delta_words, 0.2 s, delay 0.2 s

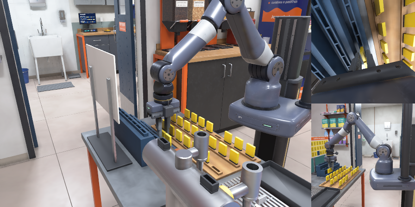R 22 411 790, 0 100 0, 88 0 48, 20. Base. Camera 1281, 0 35 94, 100 1 0

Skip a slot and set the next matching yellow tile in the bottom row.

R right 2 up 55 away 7 B500500500
